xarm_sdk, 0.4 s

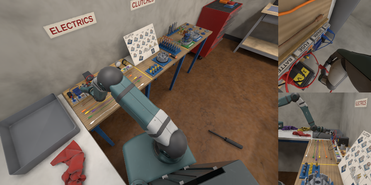R 680 378 969, 98 -6 -19, 6 100 -4, 0, tips 18 36 106, 18 56 108, 7 45 61. Base. Camera 9 151 1629, 56 -18 -81, -30 -95 0
arm.set_servo_cartesian([680.4, 378.3, 968.5, -168.2, 78.7, -171.8])
arm.set_gripper_position(0)
arm.move_thumb(18.5, 35.9, 106.2)
arm.move_index(18.5, 56.3, 108.3)
arm.move_middle(6.7, 45.3, 61.4)
base.move(0.0, 0.0, 0.0)

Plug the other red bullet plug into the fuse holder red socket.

arm.set_servo_cartesian([678.3, 379.0, 933.5, -168.2, 75.4, -171.8])
arm.move_thumb(18.7, 44.4, 101.9)
arm.move_index(20.5, 46.4, 102.1)
arm.move_middle(6.7, 45.0, 62.0)
